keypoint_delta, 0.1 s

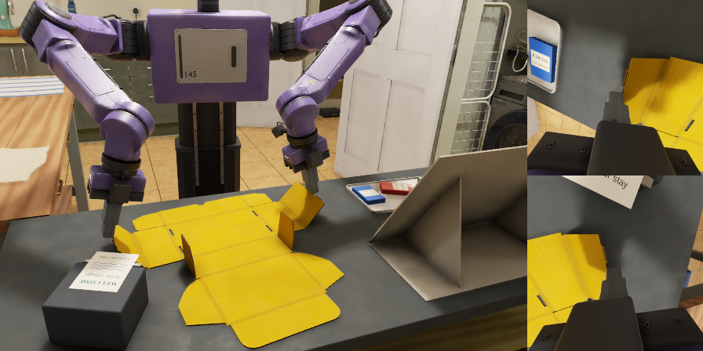R -288 455 718, -24 96 -12, -86 -27 -43, 0. L 130 456 930, 24 96 13, -86 27 -44, 0. Base. Camera 521, 1 42 91, 100 -3 0

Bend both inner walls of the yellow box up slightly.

R486511492519503508518507508 L515510507482503490483507490 B500500500
